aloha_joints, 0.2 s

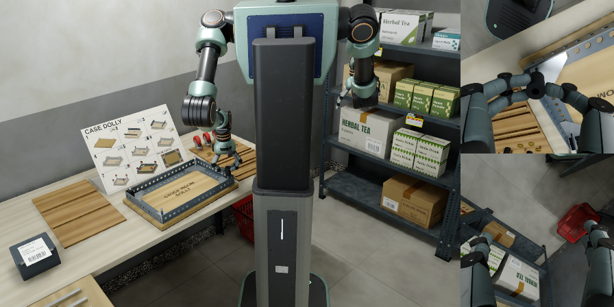R joints 20 10 89 10 -109 -90, 514 -300 221, 0 0 -100, 0 100 0, 126, tips 0 -75 146, 12 74 147, -12 74 147. L joints -56 3 124 4 -68 -65, 110 239 85, 1 -3 -100, -40 92 -4, 16, tips 0 17 129, 12 -16 131, -12 -16 131. Torso joints 917. Base. Camera -1275 -48 895, 87 17 -46, 16 -99 -6
[-0.969, 0.059, 2.171, 0.073, -1.189, -1.139, 0.13, 0.000, 0.017, 0.129, 0.012, -0.016, 0.131, -0.012, -0.016, 0.131, 0.348, 0.178, 1.558, 0.177, -1.907, -1.573, 1.00, 0.000, -0.075, 0.146, 0.012, 0.074, 0.147, -0.012, 0.074, 0.147, 0.917, 0.000, 0.000, 0.000]

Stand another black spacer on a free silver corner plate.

[-0.963, 0.057, 2.153, 0.073, -1.178, -1.141, 0.10, 0.000, 0.015, 0.129, 0.012, -0.014, 0.130, -0.012, -0.014, 0.130, 0.348, 0.178, 1.558, 0.177, -1.907, -1.573, 1.00, 0.000, -0.075, 0.146, 0.012, 0.074, 0.147, -0.012, 0.074, 0.147, 0.917, 0.000, 0.000, 0.000]
